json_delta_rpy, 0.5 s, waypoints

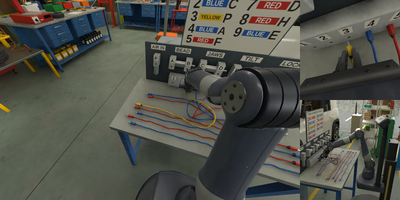R 616 109 53, 57 -1 -82, 0 -100 1, 16. Base. Camera 17 177 531, 66 20 -73, 29 -96 0

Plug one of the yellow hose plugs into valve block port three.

{"arm": {"position": {"x": 15.5, "y": -7.2, "z": 1.5}, "rotation": {"roll": 0.1, "pitch": -0.4, "yaw": 0.5}, "grip": 0.00}, "base": {"forward": 0.1, "left": 0.0, "turn_left": 0.0}}
